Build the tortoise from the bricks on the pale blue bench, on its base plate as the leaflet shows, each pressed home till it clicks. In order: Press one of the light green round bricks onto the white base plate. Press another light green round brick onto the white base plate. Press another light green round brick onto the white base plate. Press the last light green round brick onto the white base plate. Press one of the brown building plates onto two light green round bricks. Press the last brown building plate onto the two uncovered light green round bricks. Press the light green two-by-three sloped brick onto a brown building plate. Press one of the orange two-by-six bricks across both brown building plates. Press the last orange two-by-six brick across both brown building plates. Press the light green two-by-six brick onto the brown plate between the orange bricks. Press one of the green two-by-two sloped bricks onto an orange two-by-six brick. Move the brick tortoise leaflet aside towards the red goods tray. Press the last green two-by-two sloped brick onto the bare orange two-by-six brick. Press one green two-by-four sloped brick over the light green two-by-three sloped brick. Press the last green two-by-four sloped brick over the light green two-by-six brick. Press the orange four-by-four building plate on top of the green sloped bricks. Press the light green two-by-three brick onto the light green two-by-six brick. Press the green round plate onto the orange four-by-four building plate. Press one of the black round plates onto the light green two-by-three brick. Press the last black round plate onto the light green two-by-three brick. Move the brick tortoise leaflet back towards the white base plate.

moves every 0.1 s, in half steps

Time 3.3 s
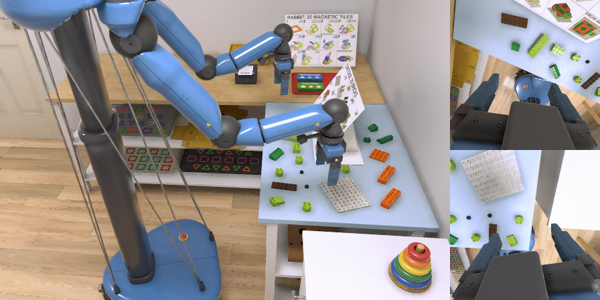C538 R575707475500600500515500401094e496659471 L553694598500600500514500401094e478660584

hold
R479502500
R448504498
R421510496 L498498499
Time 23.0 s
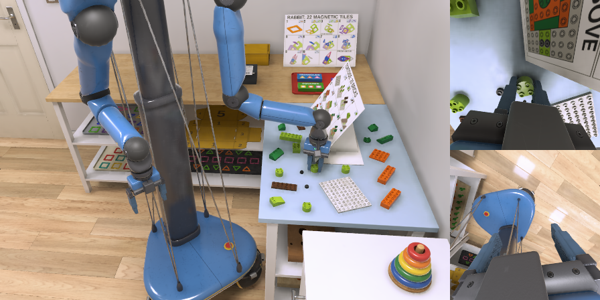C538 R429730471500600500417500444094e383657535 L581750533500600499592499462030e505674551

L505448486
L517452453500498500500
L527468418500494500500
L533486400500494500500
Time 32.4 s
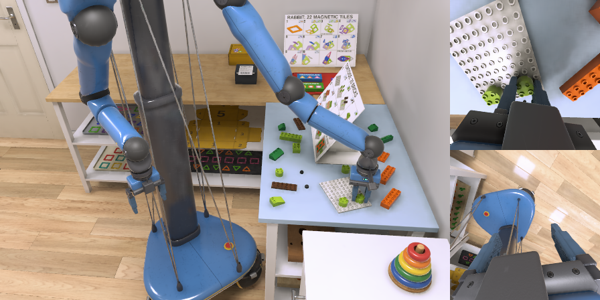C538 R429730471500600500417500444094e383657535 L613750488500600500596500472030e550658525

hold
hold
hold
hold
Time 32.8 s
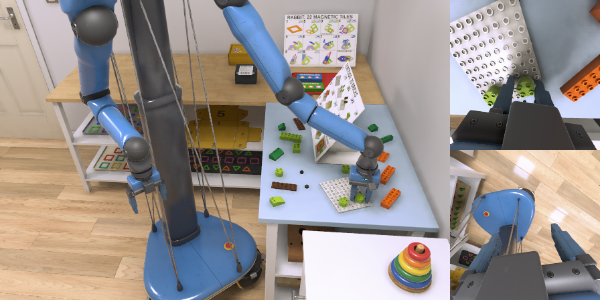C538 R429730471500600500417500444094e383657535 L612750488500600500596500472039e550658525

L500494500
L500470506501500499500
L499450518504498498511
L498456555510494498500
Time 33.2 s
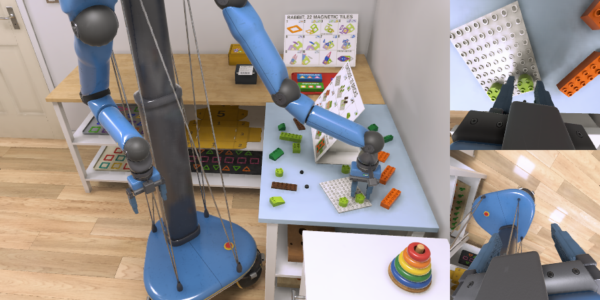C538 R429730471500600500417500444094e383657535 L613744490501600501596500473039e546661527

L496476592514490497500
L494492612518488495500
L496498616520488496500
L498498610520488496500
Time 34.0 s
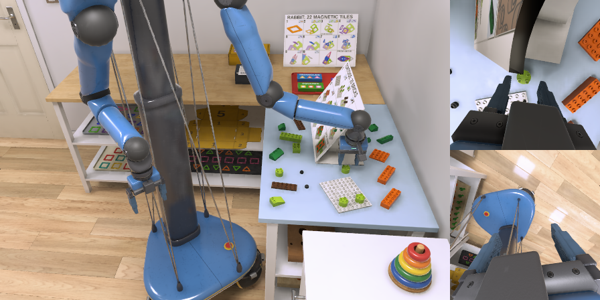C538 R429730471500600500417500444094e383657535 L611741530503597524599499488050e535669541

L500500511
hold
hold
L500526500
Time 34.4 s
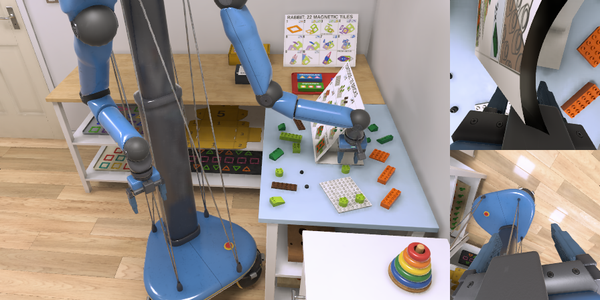C538 R429730471500600500417500444094e383657535 L612741532503597525599499489050e535669541

L500550500
L500548500
L501532499500502500500
L499516499
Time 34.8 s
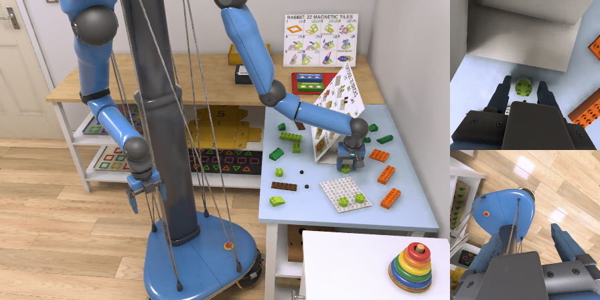C538 R429730471500600500417500444094e383657535 L612750532503597525599500488050e538667540

hold
hold
L500498500500500500460
L500500500500500500460
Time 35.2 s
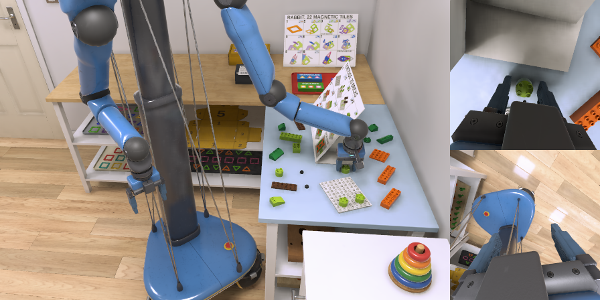C538 R429730471500600500417500444094e383657535 L611751532503597525599500488050e538667540

L500500500500500500460
L500500500500500500460
L500498500500500500469
hold
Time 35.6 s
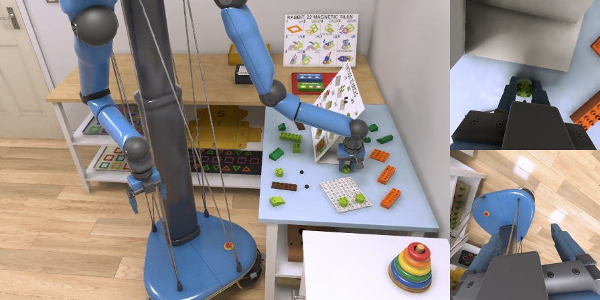C538 R429730471500600500417500444094e383657535 L612751532503597525599500488030e538667540

L500496500
L499474499500498500500
L495450490500496500500
L477448463500488500500
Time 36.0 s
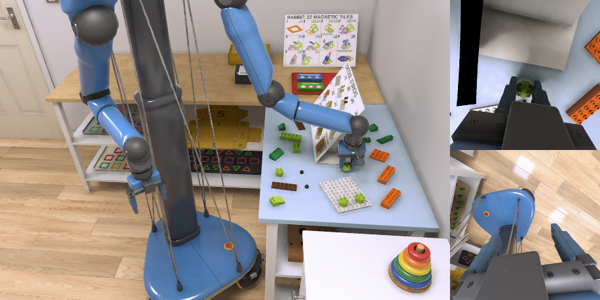C538 R429730471500600500417500444094e383657535 L611745531503597525599499489030e536668541

L461458433500478500500
L452472417501472501500
L449482414501472501500
L450490415500472500500
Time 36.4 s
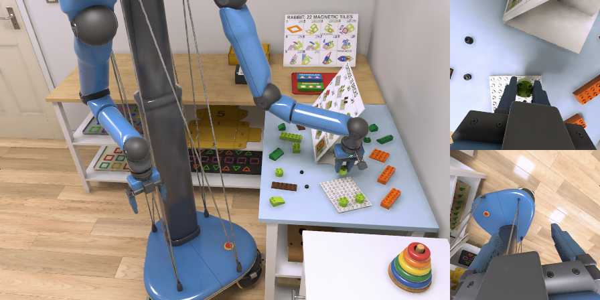C538 R429730471500600500417500444094e383657535 L601738514499596526600499508030e533669536

L456496424499474501500
L467508445499480501500
L480518465499488501500
L491516483
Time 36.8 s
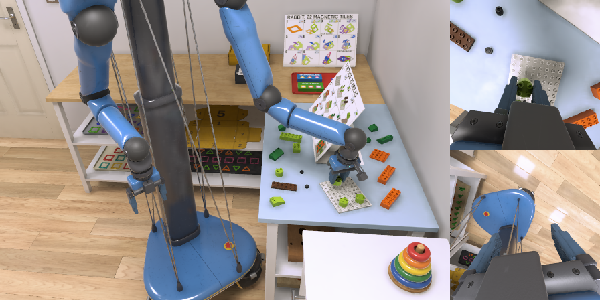C538 R429730471500600500417500444094e383657535 L594740502494596526597500523030e533668532

L497508494
L500502500499500499500
hold
hold
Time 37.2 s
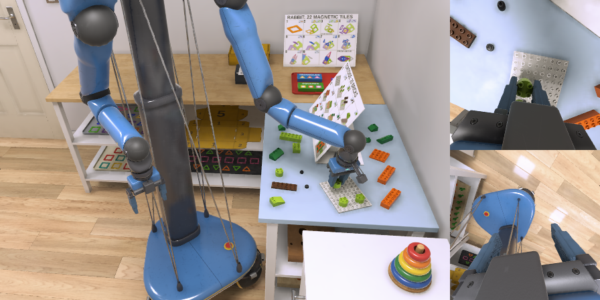C538 R429730471500600500417500444094e383657535 L593741501494597525597500523030e533668531

L499510499
L499520499
L500524500
L500522500
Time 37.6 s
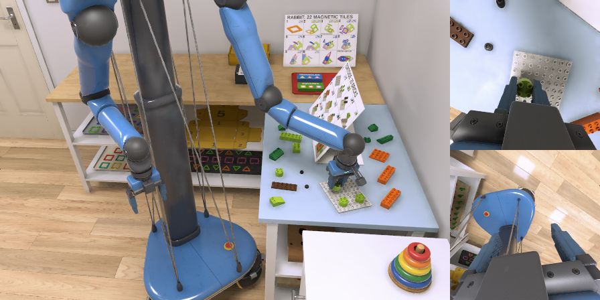C538 R429730471500600500417500444094e383657535 L593744501494597525597500523030e533667531

L500518500
L500516500
L500512500
L500510500
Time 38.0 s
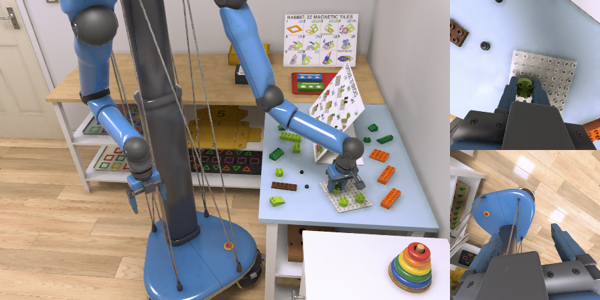C538 R429730471500600500417500444094e383657535 L593748501494597525597500523030e534667530

L500518500501500501500
L499526501
L499524501
hold
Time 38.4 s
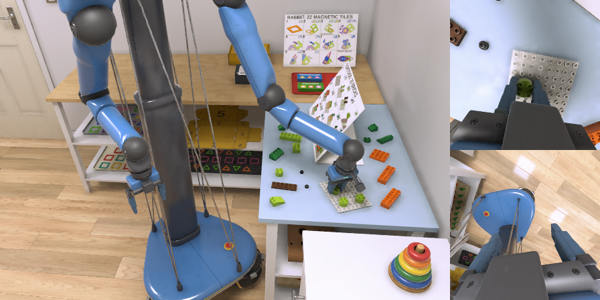C538 R429730471500600500417500444094e383657535 L593749501494596526597500523030e536665529

hold
L499512501
L499502501499500499510
L499500501499500499509
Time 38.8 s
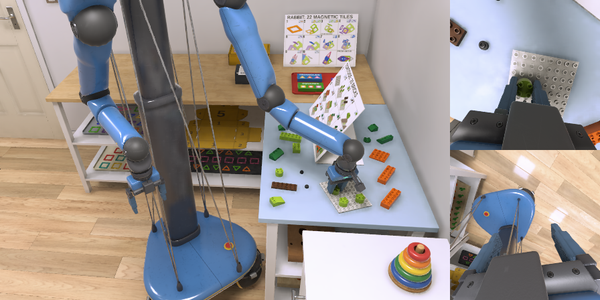C538 R429730471500600500417500444094e383657535 L593749501494597525597500523030e535666530

hold
hold
hold
hold
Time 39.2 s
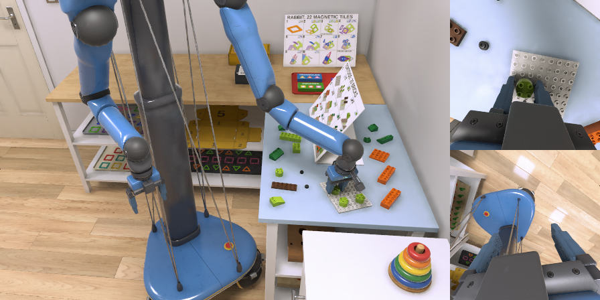C538 R429730471500600500417500444094e383657535 L593749501494597525597500523039e535667530

L500496500
L499474501
L492456506500502500511
L464462521497512500500
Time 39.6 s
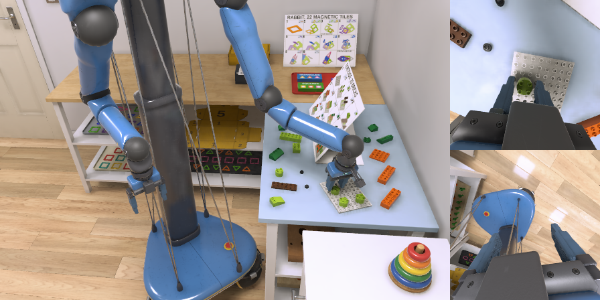C538 R429730471500600500417500444094e383657535 L593744501495597525597499523039e532668532

L436480539496524499500
L422494548494528500500
L418500550494530500500
L418502550494530500500
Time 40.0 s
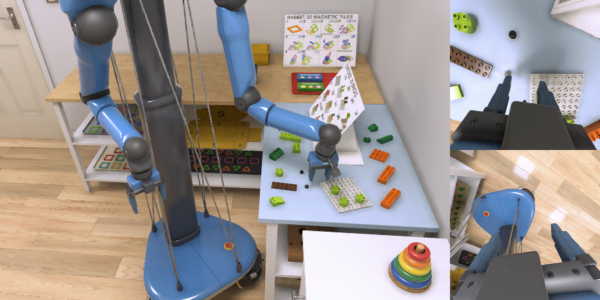C538 R429730471500600500417500444094e383657535 L577742511500598521600499503050e513674545

L420502551496530502500
L421500550496528502500
L420498548494528500500
L424498547494528500500
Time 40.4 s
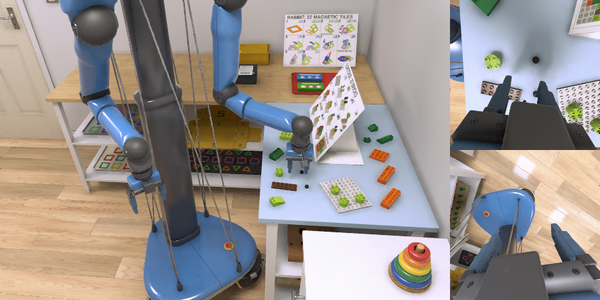C538 R429730471500600500417500444094e383657535 L562742520503598517599499484050e494673559

L431498542496526502500
L443500535497520503500
L457500526497514503500
L478500512499508501500
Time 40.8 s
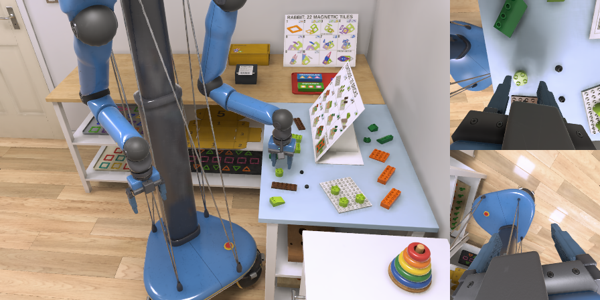C538 R429730471500600500417500444094e383657535 L547741530505599513594500466050e481670569

L493500504
hold
hold
L500528500
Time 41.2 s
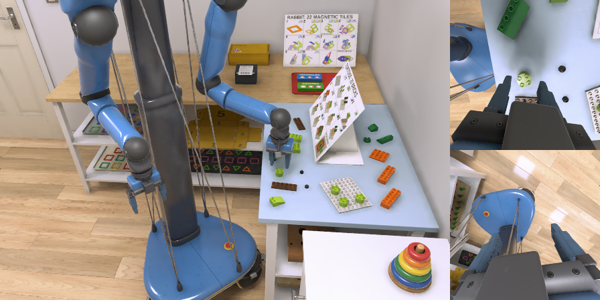C538 R429730471500600500417500444094e383657535 L546741530505599513593500465050e480669570

L500552500
L500548500
L500532500
L500516500
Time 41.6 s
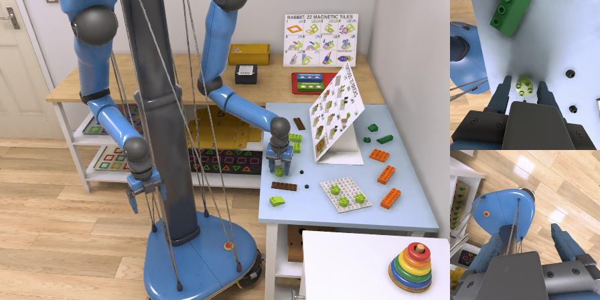C538 R429730471500600500417500444094e383657535 L546751530505599513594500465050e482670568

hold
hold
L499498501499500499460
L500500500500500500460
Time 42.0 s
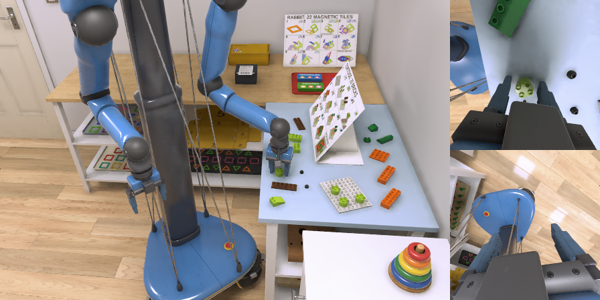C538 R429730471500600500417500444094e383657535 L546751530505599513594499465050e481670568

L500500500500500500460
hold
L500500500500500500463
hold
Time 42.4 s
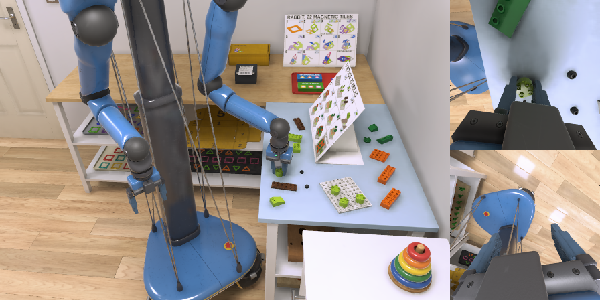C538 R429730471500600500417500444094e383657535 L546751530505599513594499465031e481670568

L500494500
L503472500
L510450495
L540452483500498500500
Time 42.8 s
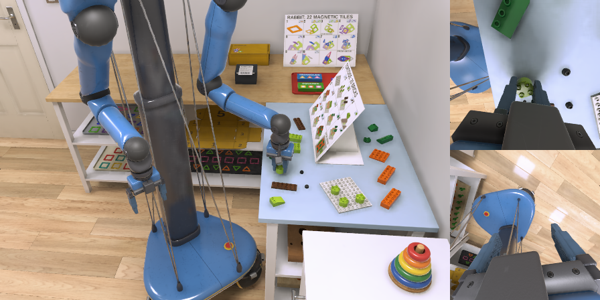C538 R429730471500600500417500444094e383657535 L547745530505599513594499465030e481670569

L571466471
L589478463500498500500
L596488461500496500500
L595492463
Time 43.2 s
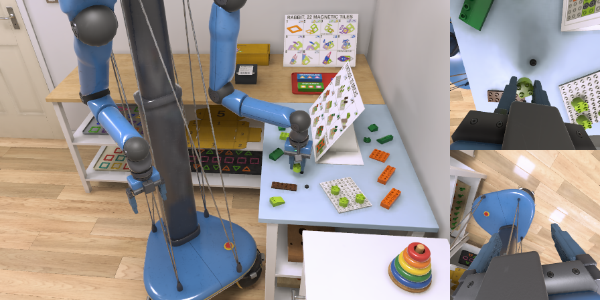C538 R429730471500600500417500444094e383657535 L565740522505599513594500467030e495674558

L593492461500498500500
L592492463500496500500
L592492463
L593492461499498499500
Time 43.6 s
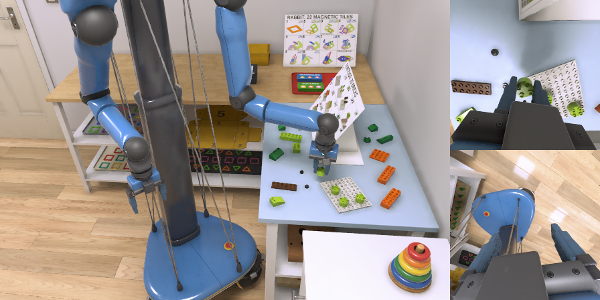C538 R429730471500600500417500444094e383657535 L585739514504599513595500469030e514674546

L593494461500496497500
L589496463
L579500467499498499500
L557510477
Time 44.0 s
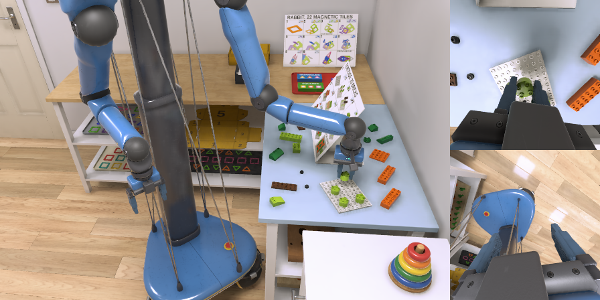C538 R429730471500600500417500444094e383657535 L605738506504599513596499471030e532669536

L534518487
L515516495
L504506498500498500500
L500502500
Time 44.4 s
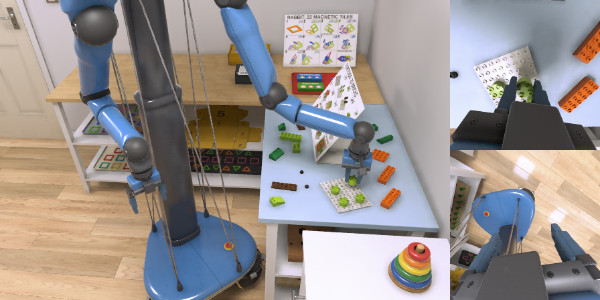C538 R429730471500600500417500444094e383657535 L609741504505599513596499472030e538666534

L500500500500500500500
hold
hold
L500518500
L500534500
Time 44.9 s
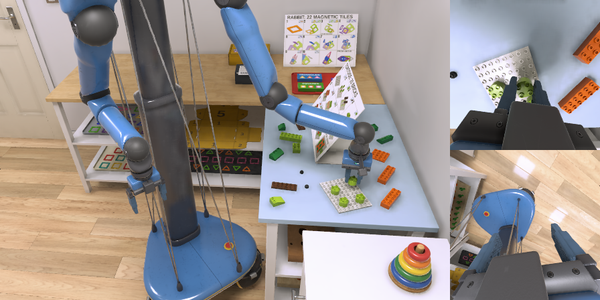C538 R429730471500600500417500444094e383657535 L609743504504599513596499472030e538666533

L500530500
L500520500
L500514500
L500510500
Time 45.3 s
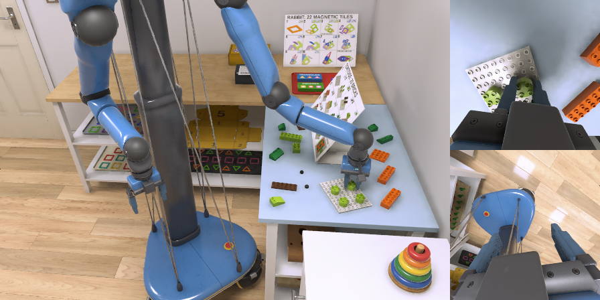C538 R429730471500600500417500444094e383657535 L610748504504599513596499472030e540665532

L500516500
L500524500501498501500
L499524501
hold
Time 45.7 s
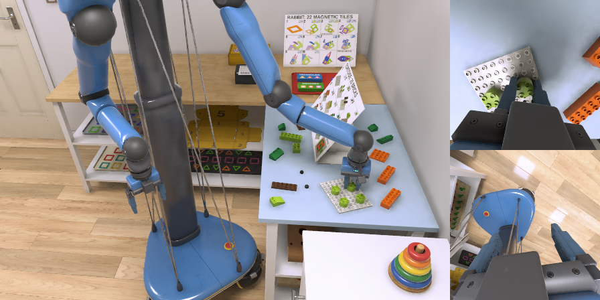C538 R429730472500600500417500444094e383657535 L610750504504599513596499472030e542664531

hold
L499510501500500500500
L499502501499500499510
L499500501499500499509
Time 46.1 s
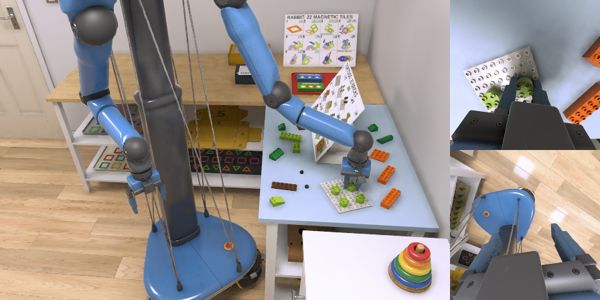C538 R429730471500600500417500444094e383657535 L610750504505599513596499472030e541665532

hold
L499500501500500500500
hold
hold
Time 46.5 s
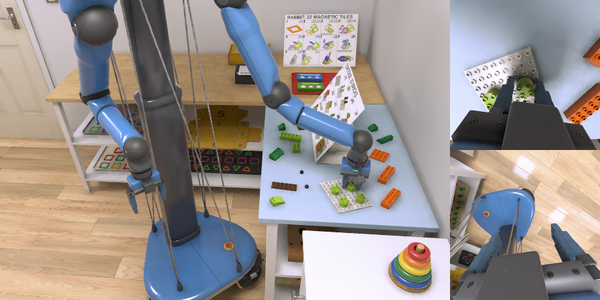C538 R429730471500600500417500444094e383657535 L609750504504599513596499472039e540665532

L500494500
L500470500
L494444503499498499511
L475440515497488497500
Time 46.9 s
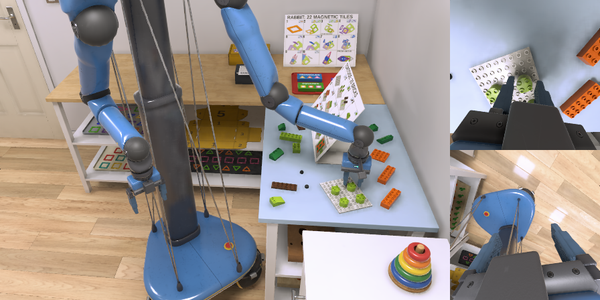C538 R429730471500600500417500444094e383657535 L609743504505599512596499473039e537666534

L453452530496476496500
L435482541494470495500
L424502547494472495500
L422486545497490497500
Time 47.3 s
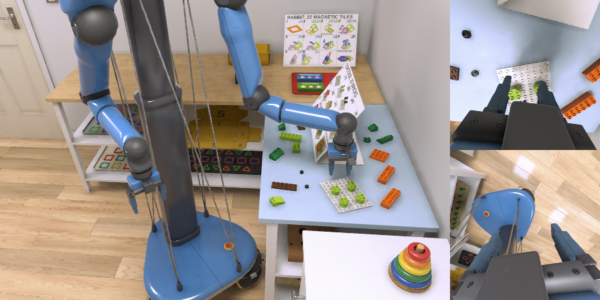C538 R429730471500600500417500444094e383657535 L596738512507599509599494492050e521673543

L428456542499508501500
L441442552502518504500
L457444569503520506500
L473466587500510506500
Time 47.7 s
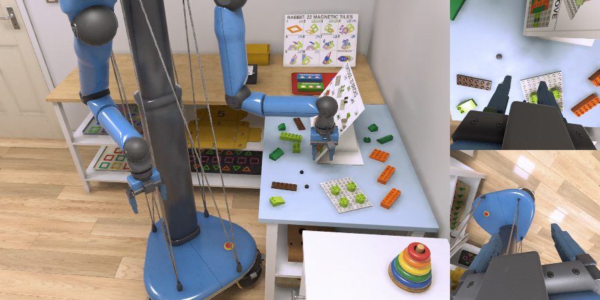C538 R429730471500600500417500444094e383657535 L583727524506599509598495482050e506674550

L487490600499498504500
L494504606499492504500
L495510608499490501500
L497512609499488501500
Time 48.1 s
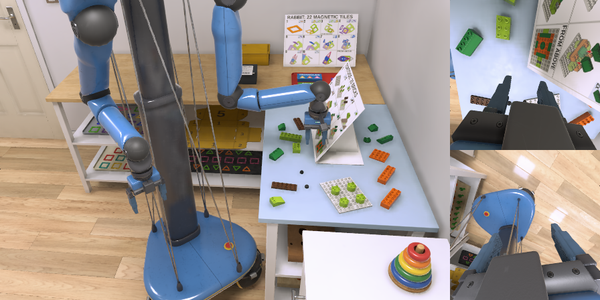C538 R429730471500600500417500444094e383657535 L581726547504600506599497486050e500674552

L497510606499488501500
L498510608499488501500
L497510609499488501500
L497510609499488501500
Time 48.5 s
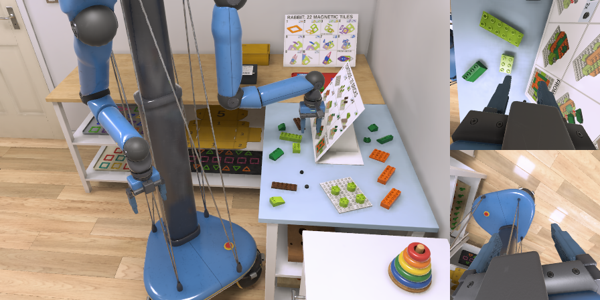C538 R429730471500600500417500444094e383657535 L581728570502600504600498496050e501674551

L500510609499490501500
L498512610499490501500
L497512609497488500500
L497510609497488500500
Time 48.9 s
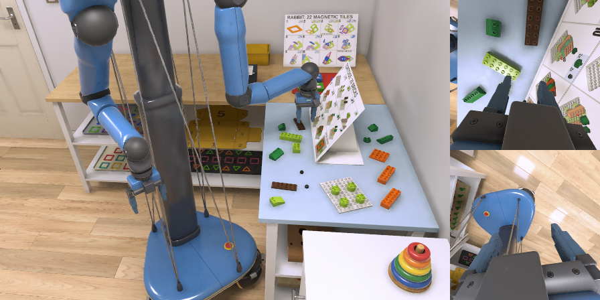C538 R429730471500600500417500444094e383657535 L580731593501600502600499504050e509674554

L498514608499488501500
L498526599499490501500
L499538584499492501500
L499546557500494500500
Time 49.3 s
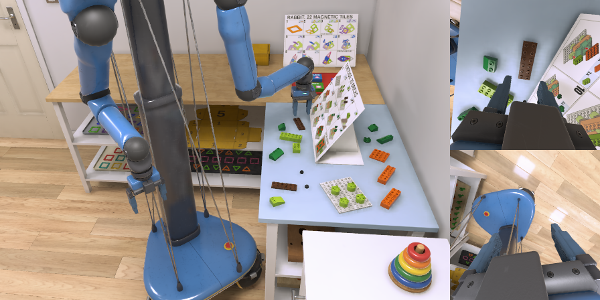C538 R429730471500600500417500444094e383657535 L580736614500600500599500512050e518673563

L500546530
L500530511
L500510503
hold
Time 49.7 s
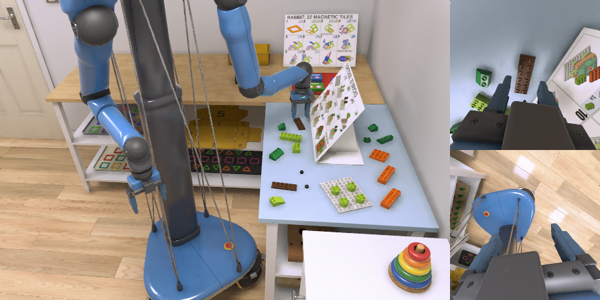C538 R429730471500600500417500444094e383657535 L580743618501600500599499513050e520672566

L500500500500498500500
L500500500
hold
L500504500
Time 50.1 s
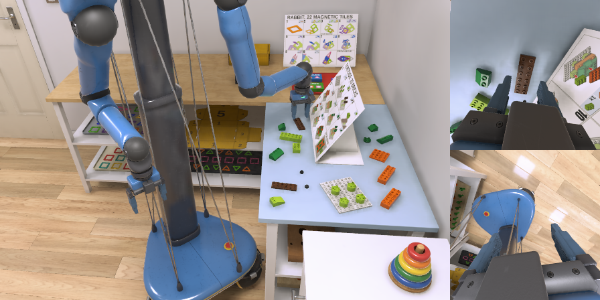C538 R429730471500600500417500444094e383657535 L580743618501600500599499514050e520672566

L498526496
L497548494500498500500
L498544496
L500526500
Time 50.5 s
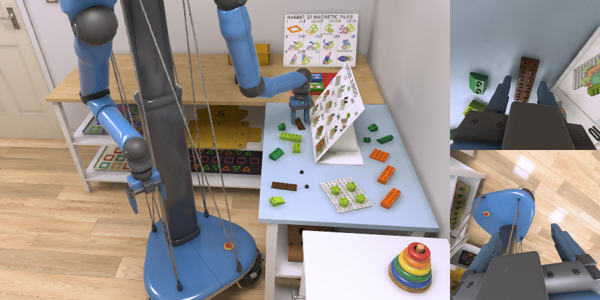C538 R429730471500600500417500444094e383657535 L579750617500600500599500515050e521672566

L501514501
L500508500
hold
hold
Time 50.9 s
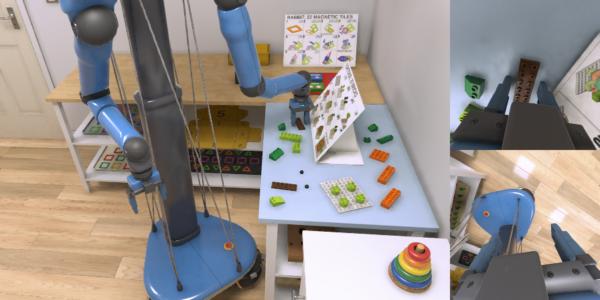C538 R429730471500600500417500444094e383657535 L579753617501600500599499515050e522671567

L500500500500500500460
L500500500500500500460
L500500500500500500460
hold
L500500500500500500462
